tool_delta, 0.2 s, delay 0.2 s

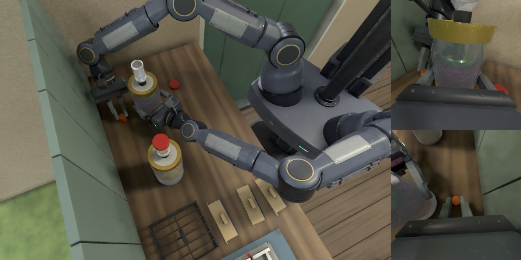R -251 725 416, 23 84 -49, -91 0 -42, 21. L -160 694 459, -74 19 64, 65 0 76, 91. Base. Camera 764, 1 90 44, 100 -1 0

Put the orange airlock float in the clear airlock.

R526500461500500500495 L500500500500500500490 B500500500
